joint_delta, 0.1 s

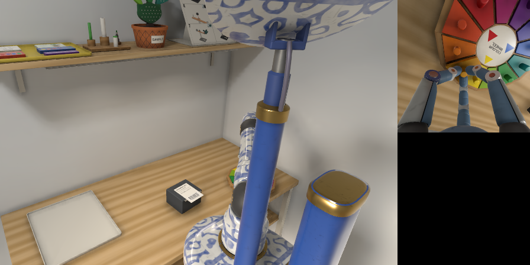R joints 49 70 -5 42 2 73 -140, 448 -487 56, -9 3 -100, 2 100 3, 9, tips 0 -13 146, 11 6 146, -11 6 146. Torso joints 514. Base. Camera -319 553 856, 67 -59 -44, -64 -77 5

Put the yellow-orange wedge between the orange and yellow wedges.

R500505500492501503503491t500510495i491493495m509493495 B500500500
